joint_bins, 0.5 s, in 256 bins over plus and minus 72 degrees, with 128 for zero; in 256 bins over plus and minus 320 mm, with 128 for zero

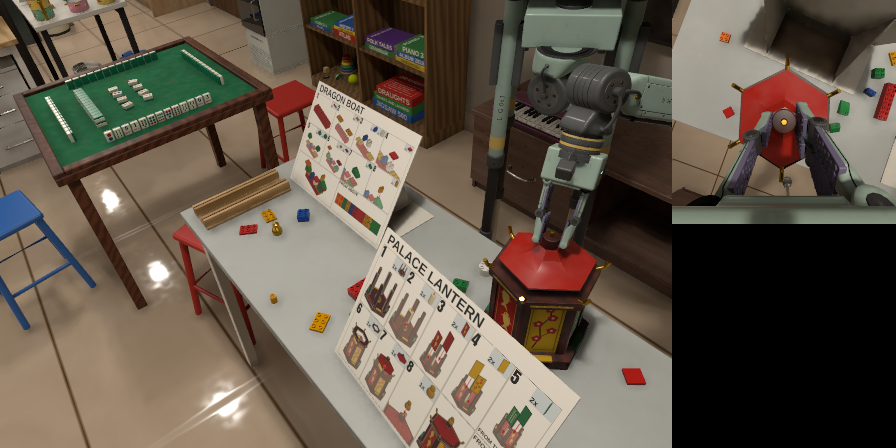R joints -58 100 64 104 87 93 -35, 764 17 264, 39 -10 -92, -25 -97 0, 29. Torso joints 600. Base. Camera 1485 -39 891, -68 -33 -65, -35 93 -11

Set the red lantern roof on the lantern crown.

128 127 130 128 129 127 127 1 128 128 128 128
